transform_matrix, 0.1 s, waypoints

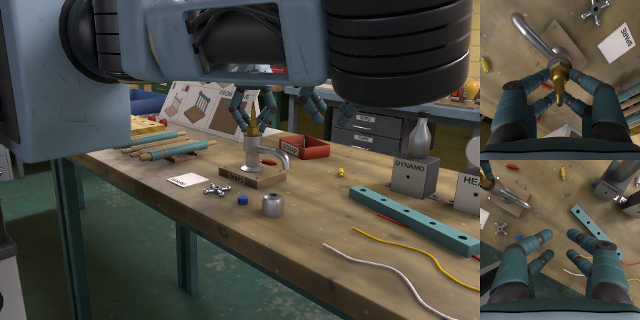R 405 -264 1048, 36 20 -91, 49 -87 0, 19, tips 18 -18 131, 19 18 131, -19 18 131, -19 -18 131. L 459 -25 979, 0 0 -100, -71 70 0, 21, tips 19 18 131, 19 -19 131, -19 -7 127, -19 5 127. Base. Camera -170 -652 1174, 65 69 -30, 73 -68 1
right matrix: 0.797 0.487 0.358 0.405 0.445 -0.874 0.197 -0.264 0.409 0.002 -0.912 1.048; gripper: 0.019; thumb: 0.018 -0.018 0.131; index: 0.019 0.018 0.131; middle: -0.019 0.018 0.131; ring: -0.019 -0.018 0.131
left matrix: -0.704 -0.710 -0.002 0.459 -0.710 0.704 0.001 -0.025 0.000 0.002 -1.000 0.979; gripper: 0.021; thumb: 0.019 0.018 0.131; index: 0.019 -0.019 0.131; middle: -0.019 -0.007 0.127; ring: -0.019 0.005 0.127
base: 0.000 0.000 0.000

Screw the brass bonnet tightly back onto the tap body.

right matrix: 0.794 0.490 0.360 0.405 0.447 -0.872 0.202 -0.265 0.413 0.000 -0.911 1.048; gripper: 0.020; middle: -0.019 0.019 0.131; ring: -0.019 -0.019 0.131
left matrix: -0.992 -0.126 -0.002 0.464 -0.126 0.992 0.003 -0.036 0.001 0.003 -1.000 0.978; gripper: 0.007; thumb: 0.019 0.001 0.124; index: 0.019 0.005 0.121; middle: -0.019 0.005 0.122; ring: -0.019 -0.006 0.122
